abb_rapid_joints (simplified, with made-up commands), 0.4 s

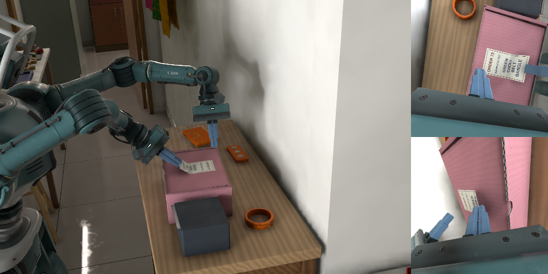R joints 118 -7 -116 97 -115 65 19, 490 110 126, 72 9 -69, -68 -9 -73, 0. L joints 103 30 -103 59 -57 77 123, 606 161 155, 5 -41 -91, -99 -13 0, 0. Torso joints 494. Base. Camera 596 -1178 801, -1 91 -42, 100 -1 -5
T_ROB_R: MoveAbsJ [117.7,-7.0,-116.4,97.4,-115.0,65.1,18.6], v10, fine, tool0;
T_ROB_R: g_MoveTo 0.3;
T_ROB_L: MoveAbsJ [103.2,30.2,-102.7,59.1,-57.0,77.0,122.7], v10, fine, tool0;
T_ROB_L: g_MoveTo 0.0;
Set_torso [493.6];
Set_base [0.0,0.0,0.0];

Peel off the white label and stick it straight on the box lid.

T_ROB_R: MoveAbsJ [117.4,-7.0,-116.5,97.0,-114.5,64.9,18.1], v10, fine, tool0;
T_ROB_R: g_MoveTo 0.4;
T_ROB_L: MoveAbsJ [102.8,30.4,-103.0,61.6,-57.4,75.3,124.5], v40, fine, tool0;
T_ROB_L: g_MoveTo 0.2;
